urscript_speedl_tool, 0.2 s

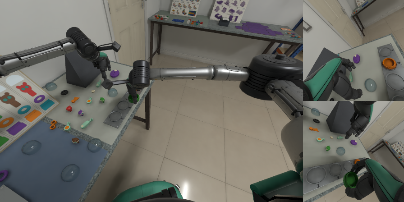R -73 399 372, 0 100 0, -34 0 94, 49, tips 15 14 125, 24 77 126, 6 77 125, -10 42 58, -22 41 53. L -215 351 482, -1 100 1, 12 1 -99, 64, tips 15 -7 124, 24 -86 126, 6 -86 125, -10 -40 66, -21 -39 60. Base. Head -14 42. Camera 492, 2 76 65, 100 -3 0

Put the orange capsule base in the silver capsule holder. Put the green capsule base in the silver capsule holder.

speedl(in_tool([0.154, 0.106, 0.043, 0.04, -0.01, -0.18]), a=5) # right
rq_move(165) # right
set_thumb([0.000, 0.000, 0.000]) # right
set_index([0.000, 0.000, 0.000]) # right
set_middle([0.000, 0.000, 0.000]) # right
set_ring([0.000, 0.000, 0.000]) # right
set_little([0.000, 0.000, 0.000]) # right
speedl(in_tool([-0.220, 0.045, -0.073, 0.00, -0.01, 0.34]), a=5) # left
rq_move(83) # left
set_thumb([0.000, 0.000, 0.000]) # left
set_index([0.000, 0.000, 0.000]) # left
set_middle([0.000, 0.000, 0.000]) # left
set_ring([0.000, 0.000, 0.000]) # left
set_little([0.000, 0.000, 0.000]) # left
set_base([0.000, 0.000, 0.00])
set_head([0.00, 0.00])
